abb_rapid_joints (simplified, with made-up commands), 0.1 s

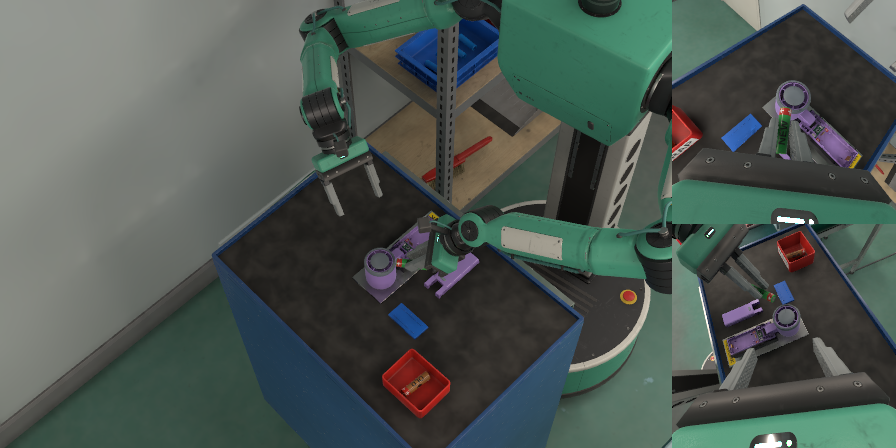R joints 36 55 -28 119 -95 79 -22, 536 -229 1135, 24 58 -78, 93 -38 0, 80. L joints 102 21 -119 110 -122 30 49, 558 -71 1079, 32 -57 -76, -87 -49 -1, 17. Torso joints 777. Camera 1341 544 2788, -37 -39 -84, -63 77 -8
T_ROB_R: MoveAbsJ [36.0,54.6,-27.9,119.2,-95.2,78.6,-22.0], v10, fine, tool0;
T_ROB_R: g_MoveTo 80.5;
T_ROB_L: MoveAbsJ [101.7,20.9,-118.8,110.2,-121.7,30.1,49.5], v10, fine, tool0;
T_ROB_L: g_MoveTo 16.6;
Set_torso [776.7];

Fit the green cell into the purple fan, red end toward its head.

T_ROB_R: MoveAbsJ [36.1,54.7,-27.6,119.3,-94.9,78.7,-22.0], v20, fine, tool0;
T_ROB_L: MoveAbsJ [97.0,18.1,-111.7,115.6,-133.8,49.2,71.9], v300, fine, tool0;
T_ROB_L: g_MoveTo 0.0;
Set_torso [773.8];
